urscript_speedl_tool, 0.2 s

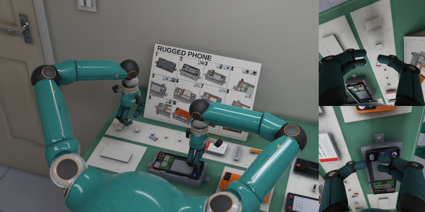R 109 1280 1225, 0 100 -1, -41 -1 -91, 22, tips 0 -20 130, 12 20 130, -12 19 130. L -130 1254 1419, -1 100 0, 64 1 77, 23, tips 0 20 130, 12 -19 131, -12 -20 131. Base. Camera 1331, -1 64 77, 100 2 0

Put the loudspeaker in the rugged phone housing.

speedl(in_tool([0.019, -0.095, -0.036, 0.00, 0.00, 0.00]), a=5) # right
rq_move(161) # right
set_thumb([0.000, -0.073, 0.014]) # right
set_index([0.000, 0.076, 0.021]) # right
set_middle([0.000, 0.082, 0.020]) # right
speedl(in_tool([0.000, 0.000, 0.000, 0.00, 0.00, 0.00]), a=5) # left
rq_move(209) # left
set_thumb([0.000, 0.000, 0.000]) # left
set_index([0.000, 0.000, 0.000]) # left
set_middle([0.000, 0.000, 0.000]) # left
set_base([0.000, 0.000, 0.00])
